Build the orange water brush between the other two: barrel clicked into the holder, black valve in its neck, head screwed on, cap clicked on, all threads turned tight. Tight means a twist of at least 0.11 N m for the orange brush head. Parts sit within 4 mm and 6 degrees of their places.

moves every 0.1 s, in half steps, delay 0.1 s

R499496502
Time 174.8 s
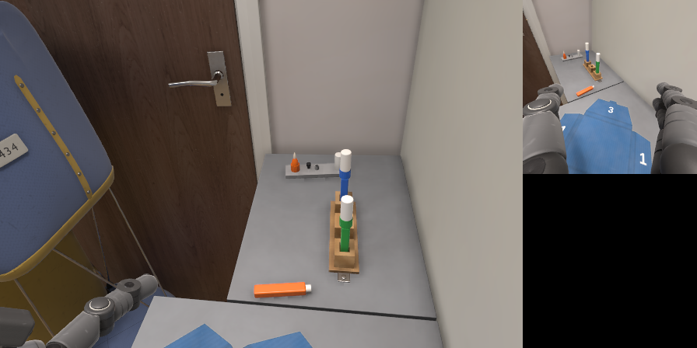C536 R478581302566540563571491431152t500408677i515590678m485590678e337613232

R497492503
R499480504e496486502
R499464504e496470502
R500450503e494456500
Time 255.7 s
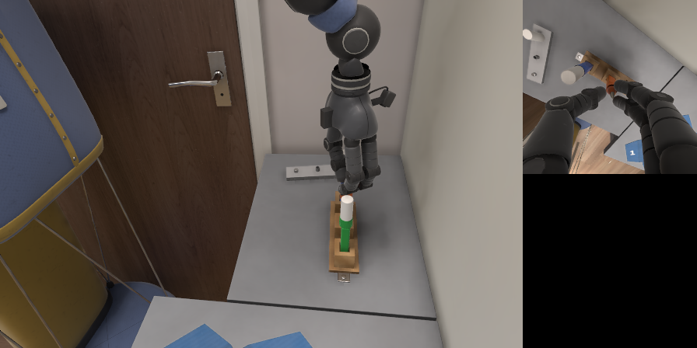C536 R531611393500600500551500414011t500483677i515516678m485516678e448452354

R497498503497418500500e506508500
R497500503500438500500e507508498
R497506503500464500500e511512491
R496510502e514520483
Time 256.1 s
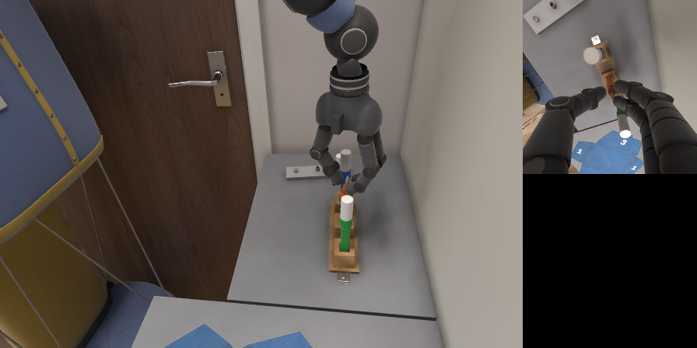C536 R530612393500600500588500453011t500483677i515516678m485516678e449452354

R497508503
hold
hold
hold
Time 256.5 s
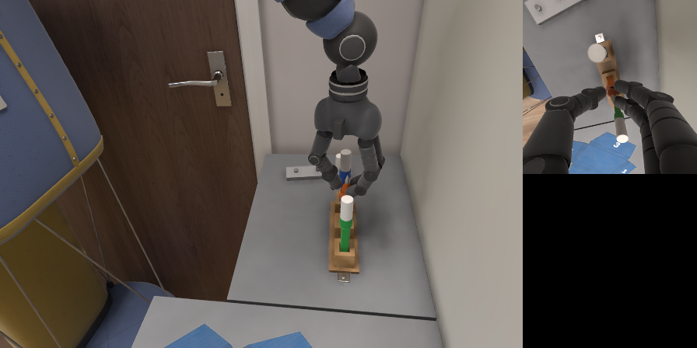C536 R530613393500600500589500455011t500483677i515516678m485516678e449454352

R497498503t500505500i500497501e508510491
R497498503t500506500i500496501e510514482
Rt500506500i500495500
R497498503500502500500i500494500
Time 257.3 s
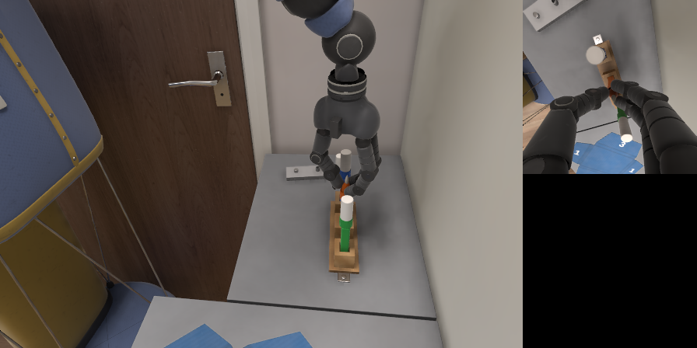C536 R530613394500600500581500442003t500488677i515510678m485517679e452459342

R502500504500592500500t500508496i500496498m500492497
R502498507500602500500t500509496e519538466
R502498504500608500500
R502500504501608498500t500508497m500491497
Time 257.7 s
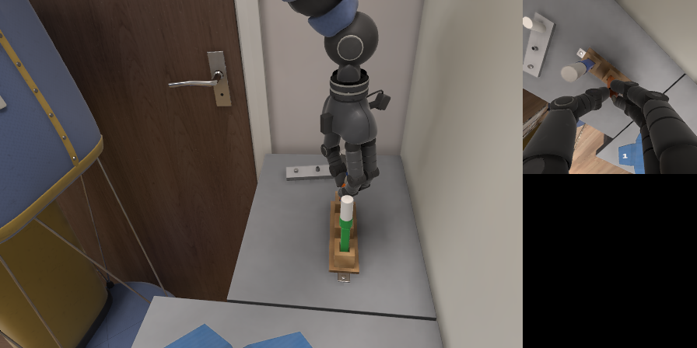C536 R531613394500600500526500403002t500489676i515510677m485517678e455466334

R502500501501608498500
R502500501500608500500e517546467
R502500501500608500500
R502500501500608500500
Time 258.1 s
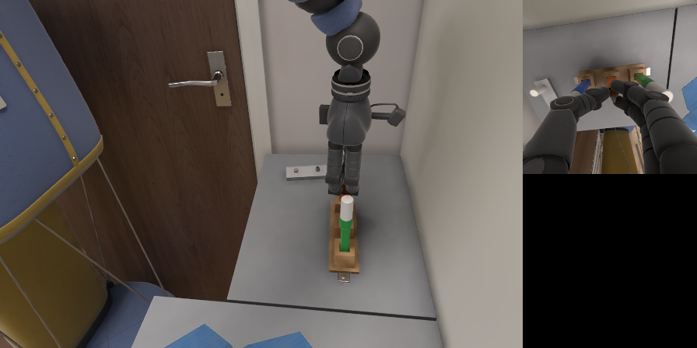C536 R531613394500600500458500409002t500489676i515510677m485516678e458472328

R501500498501608498500e516546469
R501500498501608498500
R498500499500606500500
R498500499500604500500e512544476
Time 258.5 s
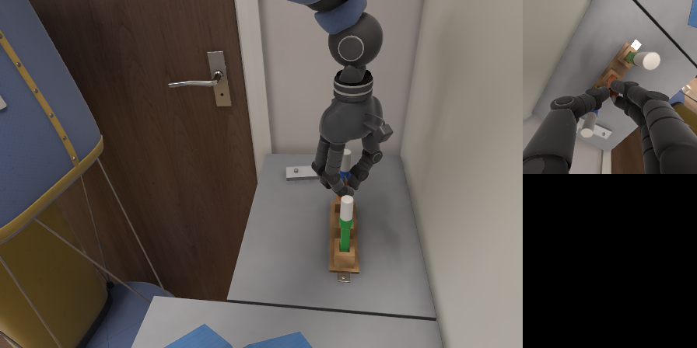C536 R532613393500600500403500475002t500489676i515510677m485516678e461483319

R498500499501604498500
R497500500501604498500
R496502499500604500500e510540479
R497502500500602500500
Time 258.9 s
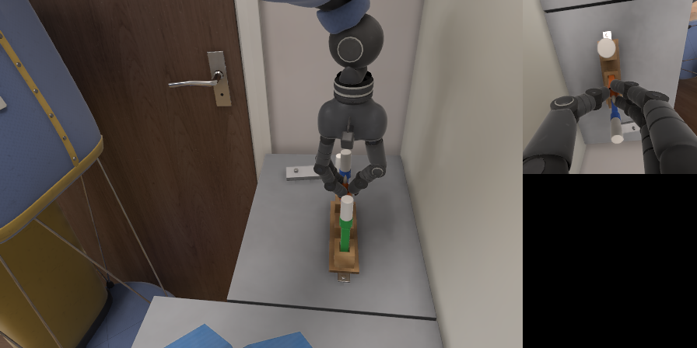C536 R532613392500600500413500549002t500489676i515510677m485516678e462491314

R496502502498602499500
R496502502498602499500e507538485
R494502500501604498500
R494502500501602498500
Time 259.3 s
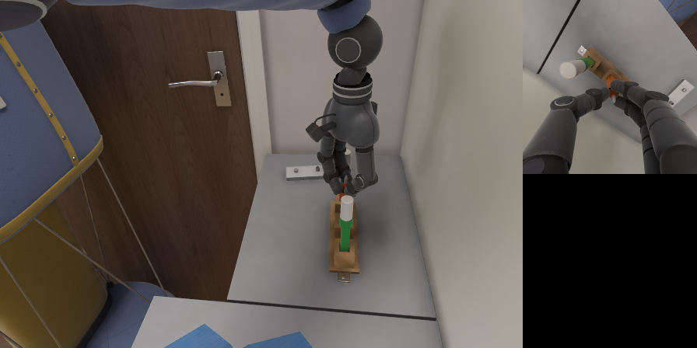C536 R531613392500600500460500592002t500489676i515510677m485516678e463496311

R494502500500600500500e508534491
R496502505498598499500
R495502506498598499500
R495502506500598500500e508532497
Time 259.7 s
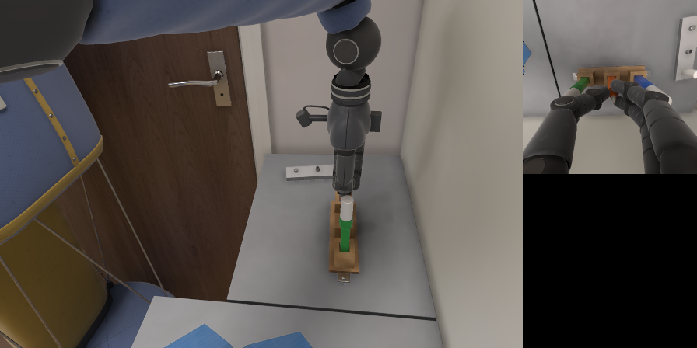C536 R531613392500600500541500591002t500489676i515510677m485516678e464505307

R495502503500596500500e507526498
R496502505498592499500e505506507
R496502505498592499500e502492510
R498502506500596500500i500498500m500490496
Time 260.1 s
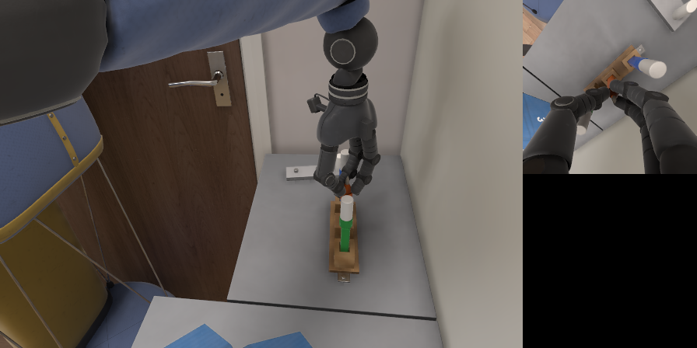C536 R530613392500600500590500545001t500489676i515508677m485517678e464506307

R498502506500592500500e505510504
R499500504500578500500t500507497i500502501m500489496e501484511
R499500504498556499500m500488496e497468516
R499500504498528499500t500507497i500505502
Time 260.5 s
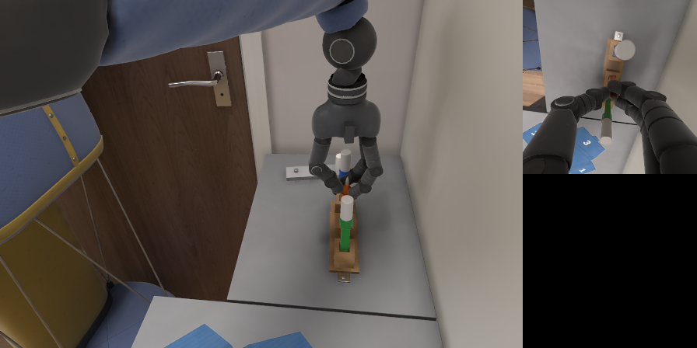C536 R530613393500600500599500485000t500490676i515505676m485517678e464503309

Rt500508497
hold
hold
R499498502500500500500
hold
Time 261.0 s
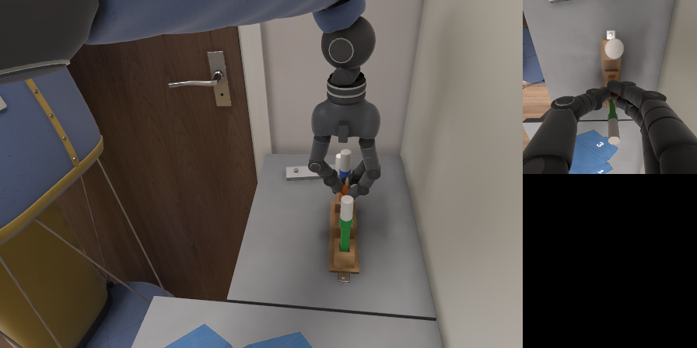C536 R530614393501600500598499478000t500490676i515504676m485518678e464503309

Rm500486495
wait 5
Rt500506497i500504502m500489496
Rt500502499i500502501m500496499
Rt500499500i500501500m500501500
Rt500498500i500502500m500502500
Rt500497500i500504500m500504500
Rt500496500i500506500m500505500
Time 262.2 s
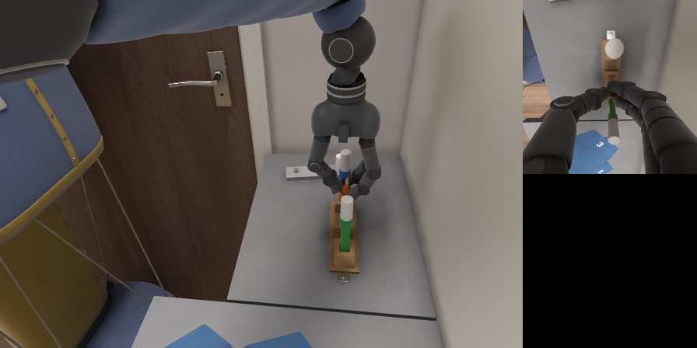C536 R530614393501600500598499478001t500488676i515505676m485519678e464503309

Rt500490500i500515502m500509500
Ri500518503m500508500
Ri500519503m500502500
Ri500509502m500497500
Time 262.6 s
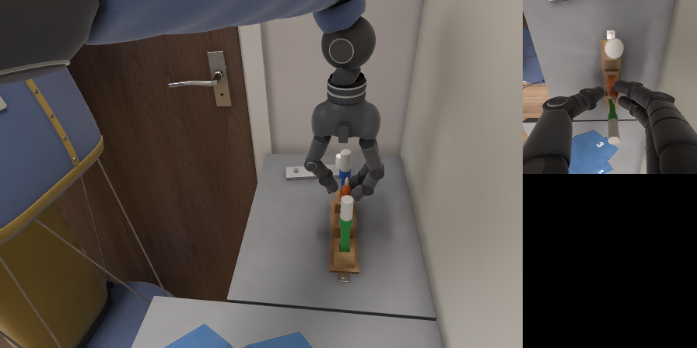C536 R530614393501600500598499478023t500479676i515521678m485527678e464503309

R497496503500498500500i500501501m500494500
R497500503500474500500i500497500e495468515
R499504502499448502500i500496500e493456520
R500502500499434502500
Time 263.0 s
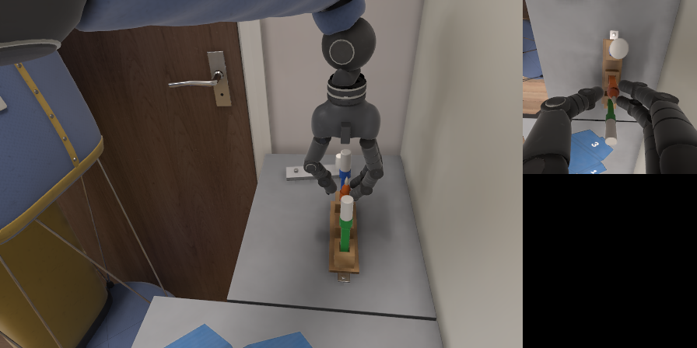C536 R530614393500600500600500491022t500478676i515523678m485522678e464500310

R500504500500432500500e498484509
R501504498500432500500
R500502500500434500500
R502502501500432500500e498484512
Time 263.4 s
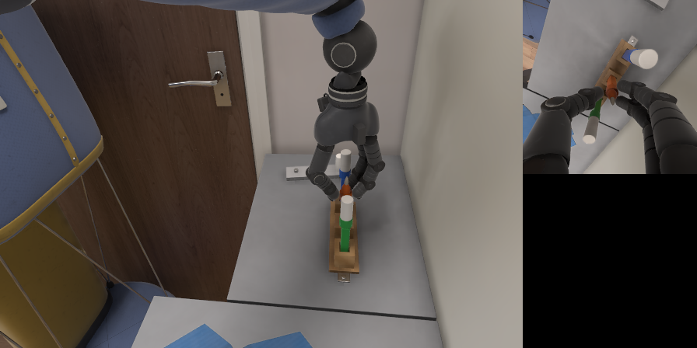C536 R530615392500600500590500544021t500478676i515521678m485521678e462493313

R502502501500436500500
R499502502500458500500
R499504502500484500500
hold
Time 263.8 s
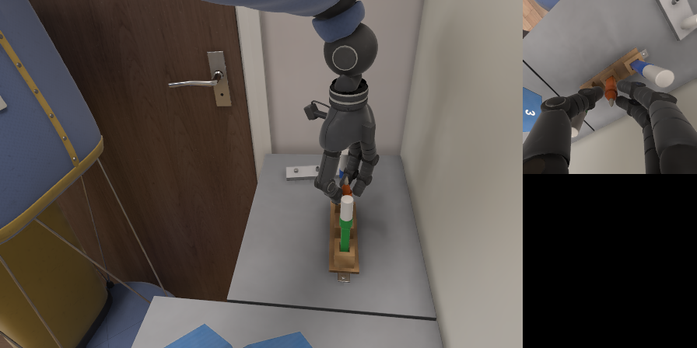C536 R530616392500600500571500570021t500478676i515521678m485521678e462490314

R499500502500500500500
R497498503
hold
Rt500503500i500496500m500496500
Rt500505500i500494500m500494500
hold
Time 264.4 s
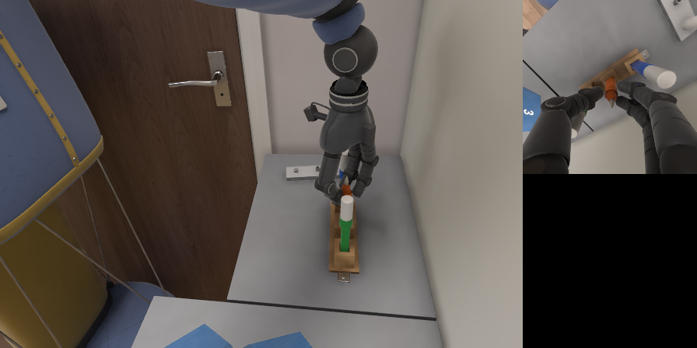C536 R530617392500600500571500570018t500479676i515519678m485520678e462491314

Rt500501500i500494499m500498499
R500500503t500499500i500494500
Rt500504499i500497499m500496499
R497502503t500512496i500493497m500490497
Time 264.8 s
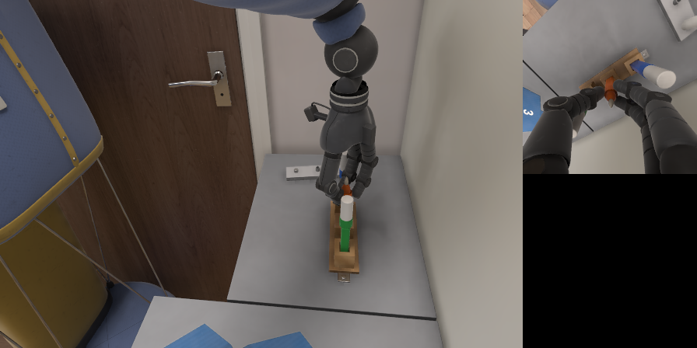C536 R531617392500600500571500570013t500480677i515514679m485517678e462491314

R497502503500504500500t500519492i500489494m500486495
R499502502500510500500t500519492i500488495m500486495
R499502502500518500500t500520491i500487494m500484494
R497500503500526500500t500520491i500486494
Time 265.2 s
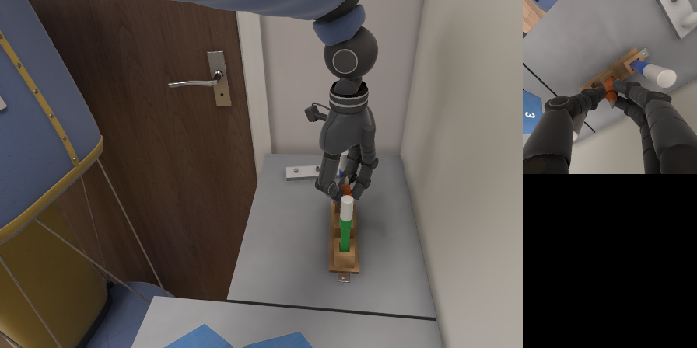C536 R530617392500600500576500565009t500483676i515513677m485516678e462492314

R497500503500534500500m500483493e506512502
R497500503500538500500i500487495
R497500503500540500500
R497500503500540500500
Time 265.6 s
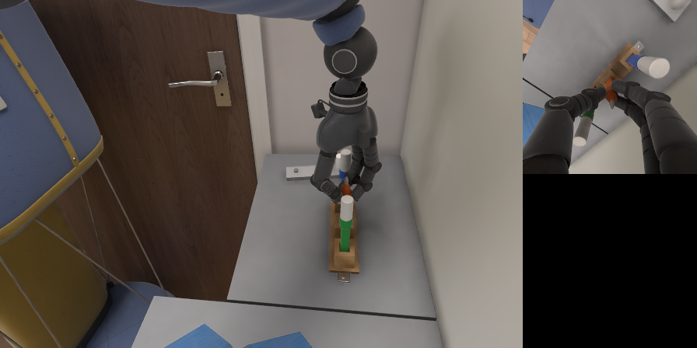C536 R530617393500600500588500547008t500483676i515511677m485516678e462493313

R499500502499534502500
R499500502499524502500i500490496
R497498503500492500500
hold
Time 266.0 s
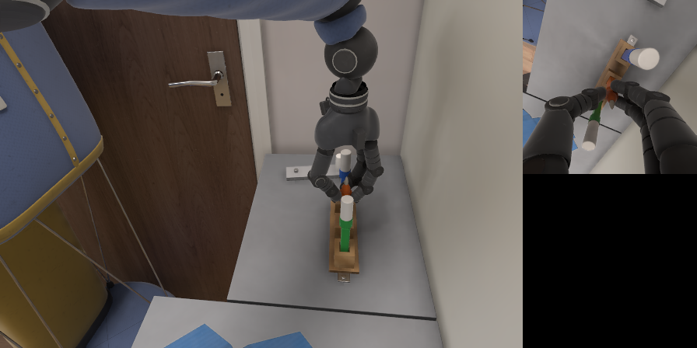C536 R530617393500600500594500534008t500484676i515510677m485517678e463496312

R499498502
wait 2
Rt500512495i500494498m500488496
Rt500502499i500499499m500498499
Rt500499500i500501500m500501500
Rt500498500i500502500m500502500
Rt500497500i500504500m500503500
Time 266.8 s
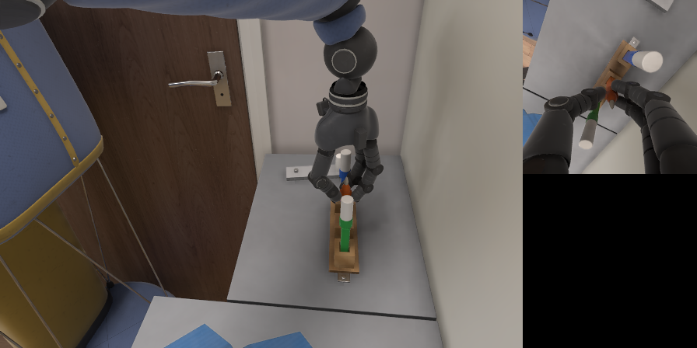C536 R530617393500600500593500537011t500482676i515512677m485519678e463496312

Rt500494500i500509500m500505500
Rt500494500i500512501m500505500
Rt500497500i500511501m500503500
Ri500505501m500501500
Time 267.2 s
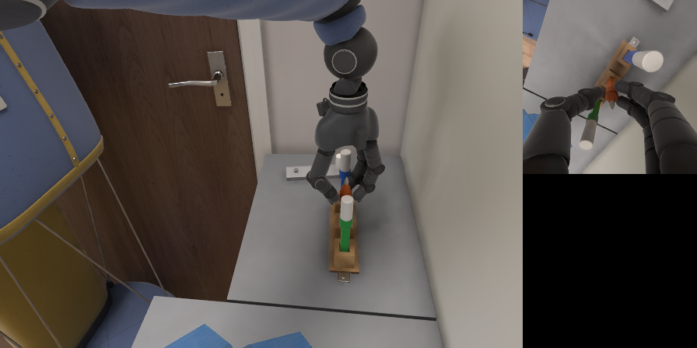C536 R530617393500600500593500536024t500476676i515521677m485524678e463496312

Ri500501500m500499499
R499494504i500499500
R497486503m500499500
R497468503
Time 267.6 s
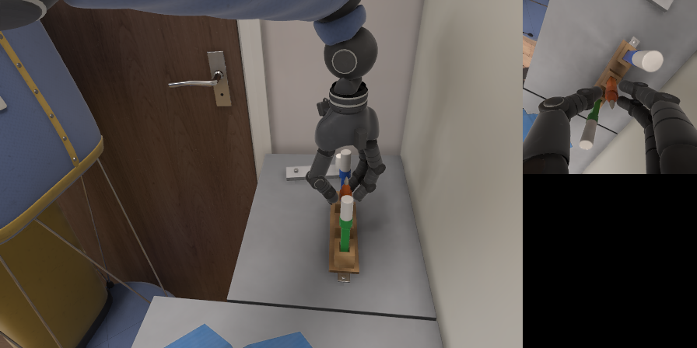C536 R530617393500600500593500536025t500476676i515524678m485523678e463495312

R497442503e487468502
R498424514501498498500e485458508
R499422544502494494500e490460521
R500438577504488493500e503472537
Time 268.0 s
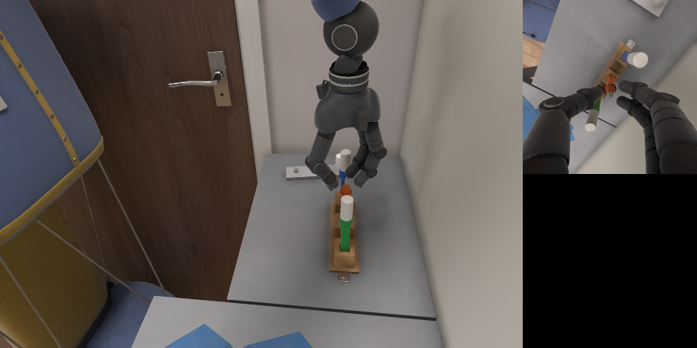C536 R530605395501600501593499537025t500476676i515523678m485523678e460487314

R505466602502482491500e516486558
R508496614502478491500e529504574
R511520620501476493500e534516584
R512534613500474497500e536524591
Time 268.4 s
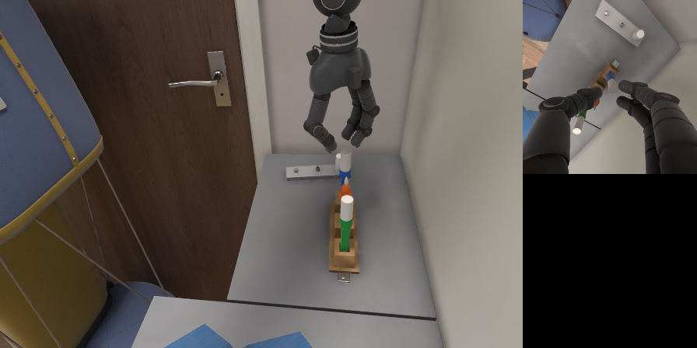C536 R532600416507600503587492549025t500476676i515523678m485523678e465485329

R513550605497472500500e536532599
R515562597497470503500e535540601
R515576584496470505500e534548602
R514580564495472506500
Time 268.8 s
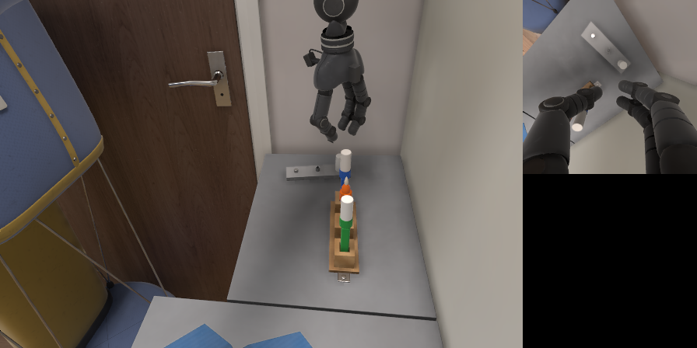C536 R534609435505600503576494564025t500476676i515523678m485523678e470490345

R509568542496480505500
R503550521497488503500
R502530507499492502500
R499516502
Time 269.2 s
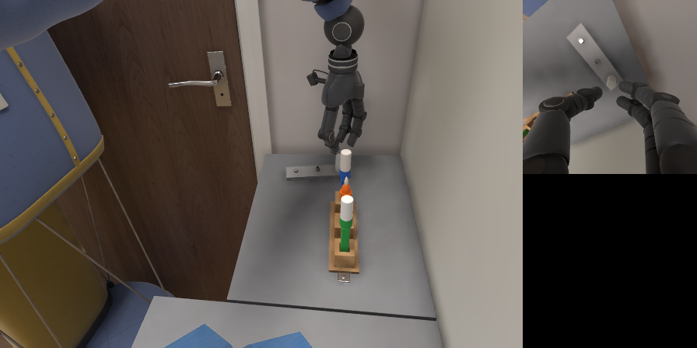C536 R537625445500600500565500576025t500476676i515523678m485523678e475500361

R497508500
hold
R499500502
hold
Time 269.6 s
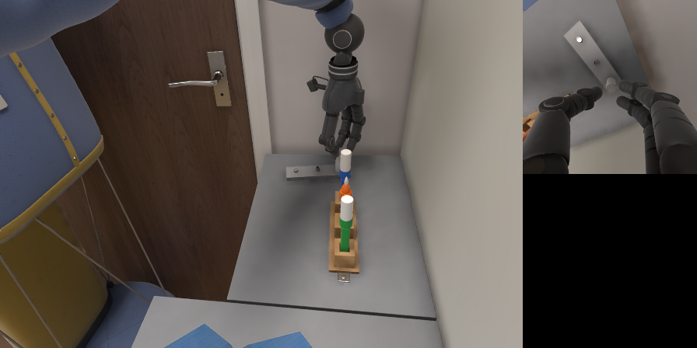C536 R537627445500600500564500577025t500476676i515523678m485523678e476501361

hold
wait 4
R498498499
hold
hold
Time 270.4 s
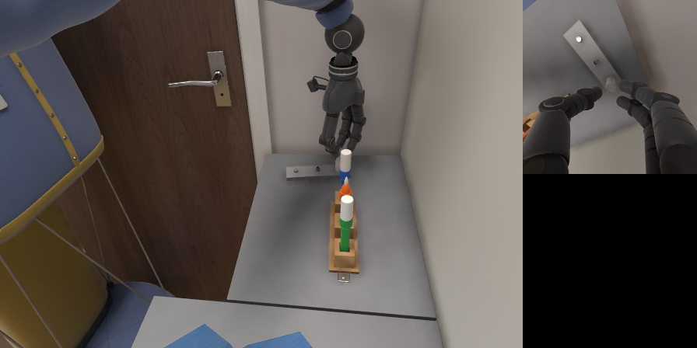C536 R537627445500600500564500577025t500476676i515523678m485523678e476501361

hold
R496500502
R496506502
R499514502
R499522502
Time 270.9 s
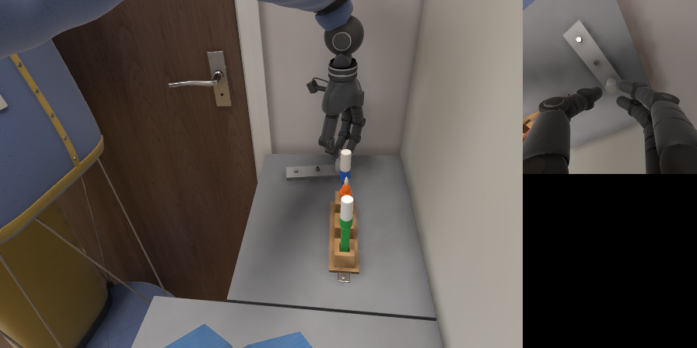C536 R537629445500600500564500577025t500476676i515523678m485523678e476502361

R499524502e505516507
R497524500
R497518500
R497514500
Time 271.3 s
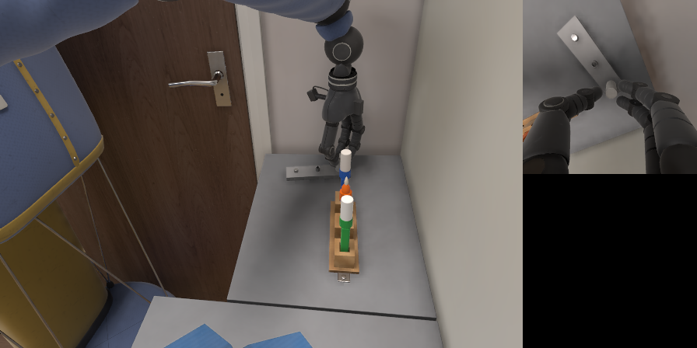C536 R536634445500600500564500577025t500476676i515523678m485523678e476504361

R500506500
R500502500
hold
hold
